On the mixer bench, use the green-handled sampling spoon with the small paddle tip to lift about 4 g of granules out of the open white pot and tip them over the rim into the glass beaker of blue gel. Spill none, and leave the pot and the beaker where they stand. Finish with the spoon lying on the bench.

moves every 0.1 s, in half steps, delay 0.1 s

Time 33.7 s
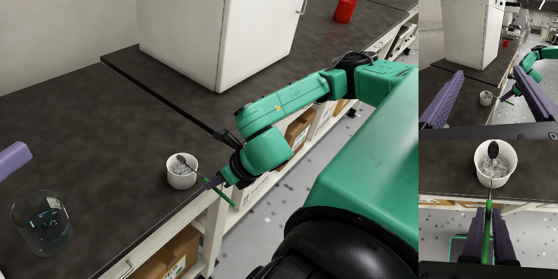C542 R511643367463586535569500573012e586578394 L452551301536507593592480466080e483592226

R475480484500492500500e471494501
R470476480500492500500e465492502
R466474477500490500500
R465472475500490502500
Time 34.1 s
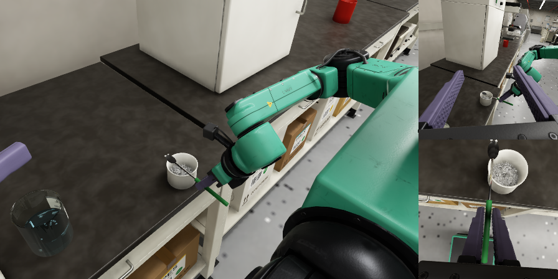C542 R504639363461586532564500577012e577577394 L452551301536507593592480466080e483592226

R463472474500490502500
R461474474500490500500
R459476475500488500500
R457480475500488502500
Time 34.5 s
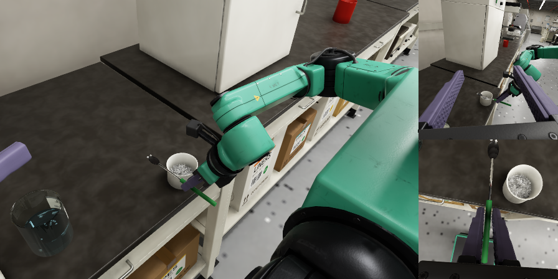C542 R497634358459586530559500581012e571576392 L452551301536507593592480466080e483592226

R459484475500488502500
R459488473500490502500
R457490473500490502500
R455494472500488502500
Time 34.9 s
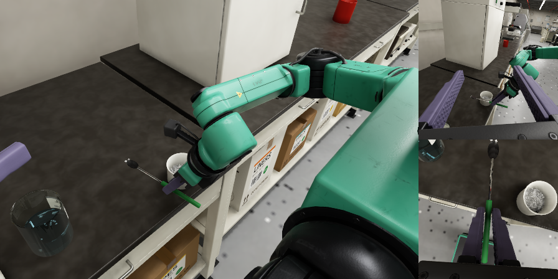C542 R487631352456586526552500586012e562576389 L452551301536507593592480466080e483592226

R453496472500488502500
R453498472500488502500
R453498472500488500500
R453498472500488500500
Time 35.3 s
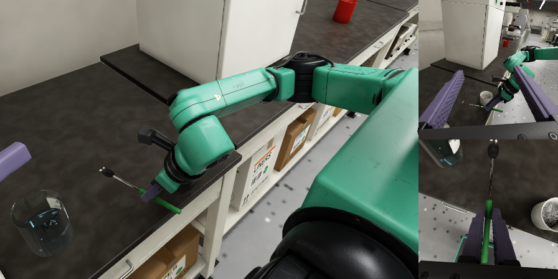C542 R476630346454586522544501590012e554577385 L452551301536507593592480466080e483592226

R451496472500486502500
R451496472500486502500
R453498472500488502500
R455498474500488502500
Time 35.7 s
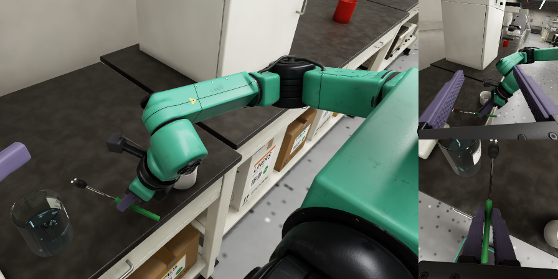C542 R463630339453586517535500594012e544577377 L452551301536507593592480466080e483592226

R456496477500490502500
R462496478500490502500
R469498482501492502500
R475496486500494502500
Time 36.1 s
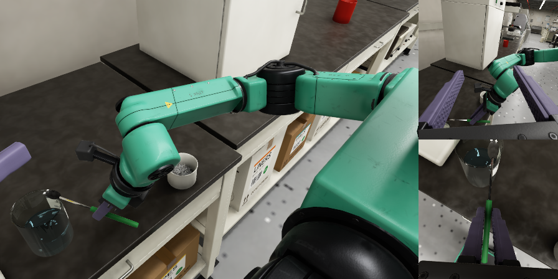C542 R455630335452586514528500596012e540576372 L452551301536507593592480466080e483592226

R482496489500494502500
R489498493
R495498497
R500498498
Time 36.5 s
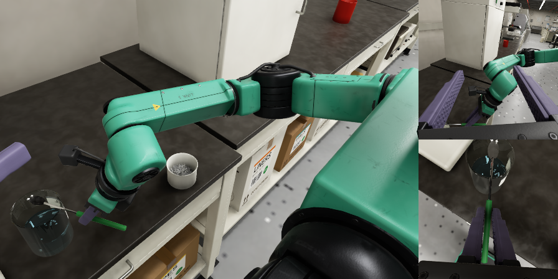C542 R450630332450586512524500597012e537576369 L452551301536507593592480466080e483592226

hold
hold
hold
R504496501494500499500
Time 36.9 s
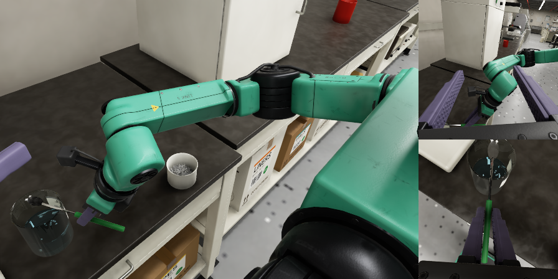C542 R449630332450586512524500597012e537576369 L452551301536507593592480466080e483592226

R504494499484500496500
R502492499474500496500
R503490497466502496500
R505488497462502495500
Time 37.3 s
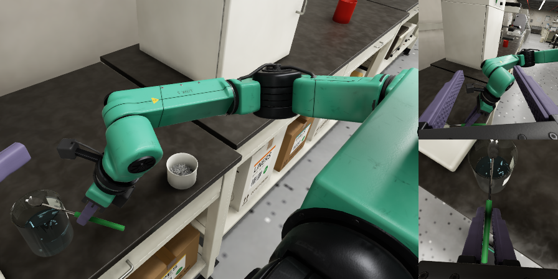C542 R449629331452588503524510596012e539577370 L452551301536507593592480466080e483592226

R502488499460502494500
R502488499460502494500
R502486499462502495500
R504488501462502495500
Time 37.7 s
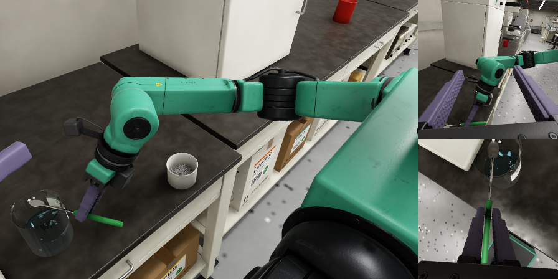C542 R449626331457587475528539588012e543582372 L452551301536507593592480466080e483592226

R503490503462502495500
R503490505468502496500
R503492503478502499500
hold
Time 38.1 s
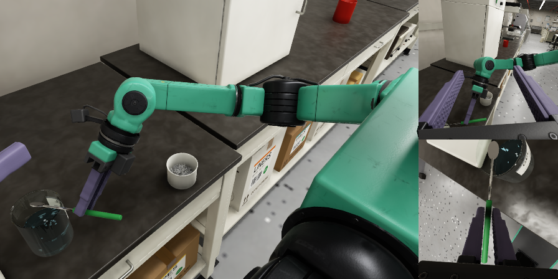C542 R449624332460579455531559575012e545585372 L452551301536507593592480466080e483592226

R504494499500500500500
R514486501511502497500
R525478506518506494500
R538478512517514490500
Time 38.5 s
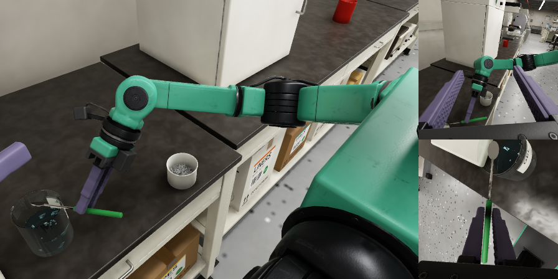C542 R450623332460580456532558575012e545584373 L452551301536507593592480466080e483592226

R551480517512522486500
R561482521506528483500
R564484526505532479500
R564488526505532479500
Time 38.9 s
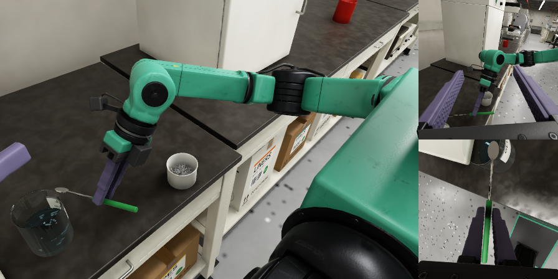C542 R462619336462588471551546573012e550580380 L452551301536507593592480466080e483592226

R563494528505532479500
R561500529506534477500
R556508530506534477500
R556516532505534479500
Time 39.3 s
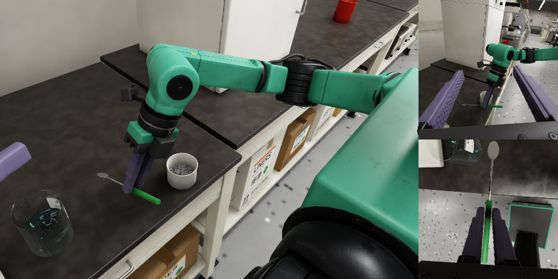C542 R474618342471594483574533558012e555578384 L452551301536507593592480466080e483592226

R553520536505534479500
R553524538505534479500
R551526537505534479500
R550528541507534479500
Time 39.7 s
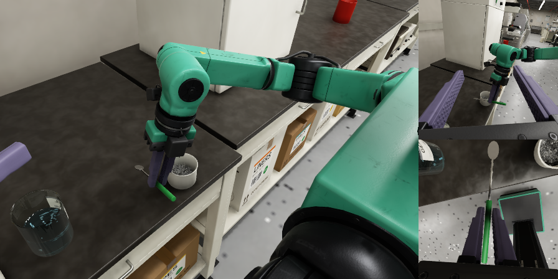C542 R483622349481598492589521541012e558578386 L452551301536507593592480466080e483592226

R547528543507532479500
R542526539504528483500
R533522533503524486500
R525514525502516490500
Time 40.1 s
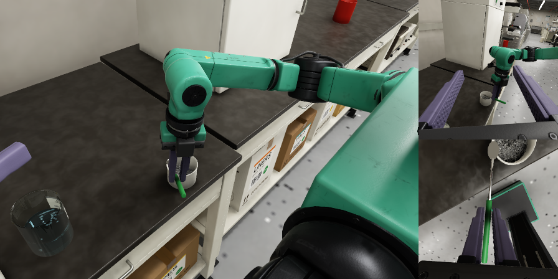C542 R494629358495600499598505517012e562579388 L452551301536507593592480466080e483592226

R515508514501510494500
R509502506
hold
hold
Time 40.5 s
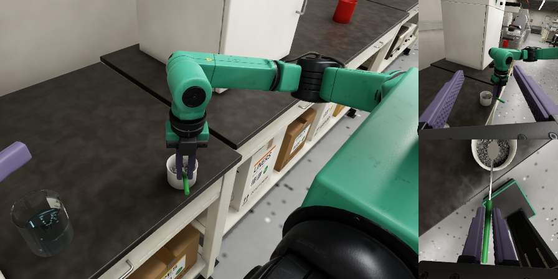C542 R496631361499600500599501510012e563579388 L452551301536507593592480466080e483592226

hold
R501498502494502499500
R499496504486504499500
R496494507475508500500
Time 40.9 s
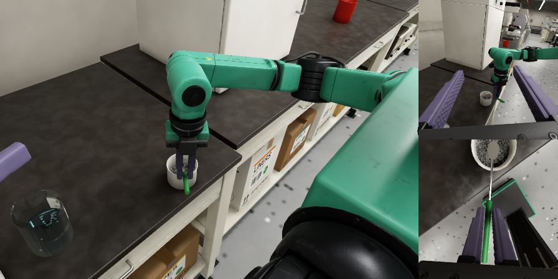C542 R496631361500600499599500510012e563579388 L452551301536507593592480466080e483592226

R497492512467510500500
R496492516465510502500
R495494519465512502500
R495496519463512499500
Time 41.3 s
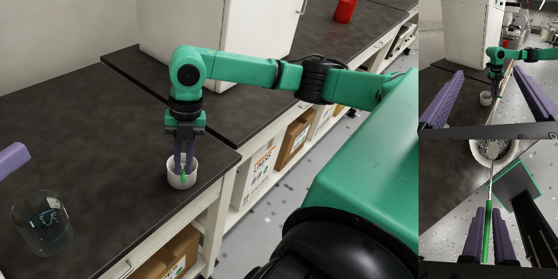C542 R494629364499596474600501502012e566581389 L452551301536507593592480466080e483592226

R497498520463510499500
R499504522465508502500
R500510525467508502500
R504516526471504501500
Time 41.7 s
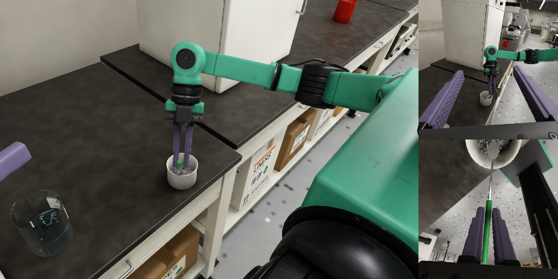C542 R493630369497586448600501495012e566584387 L452551301536507593592480466080e483592226

R504520524477500503500
R502522515494500501500
R503522505513500499500
R503522497529500499500
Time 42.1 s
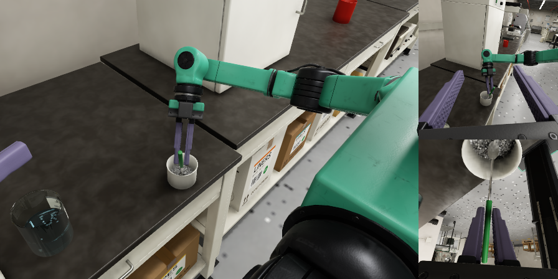C542 R493634373496578438600500494012e564584386 L452551301536507593592480466080e483592226

R504522493535500498500
R505524497537500499500
R503524503535502498500
R502518500533502498500
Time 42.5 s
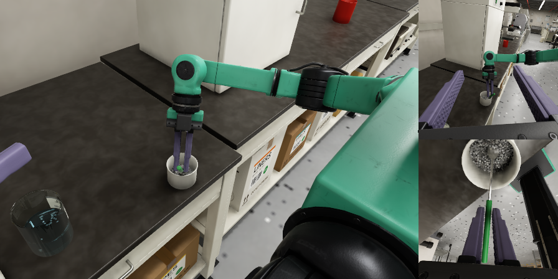C542 R493639372497591458600501494012e567584387 L452551300536507593592480466080e483592226

R501510494534500496500
R501502486536500496500
R503500480538500497500
R502502482538500497500
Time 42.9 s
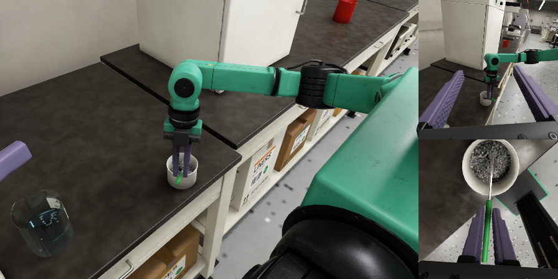C542 R493642371499599483600500493012e566583388 L452551301536507593592480466080e483592226

R502504484538500497500
R500506490533500498500
R500506492527500498500
R502504492519500498500
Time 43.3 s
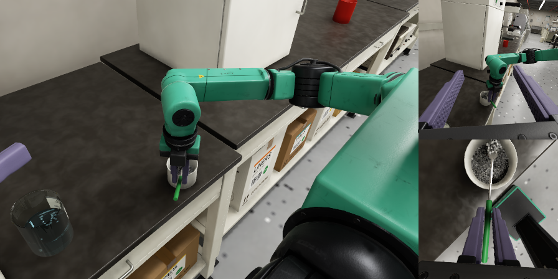C542 R493643368500599511600500493012e560581386 L452551301536507593592480466080e483592226

R502502490515500499500
R503502486515500499500
R502504482517500498500
R499506479523500497500
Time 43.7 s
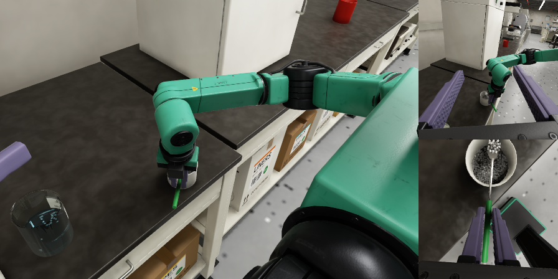C542 R493644365501597526600500493012e555581383 L452551301536507593592480466080e483592226

R497508479527500500500
R498508481530500505500e465490477
R501508488529500509500e467482482
R503504495521500507500e476484488
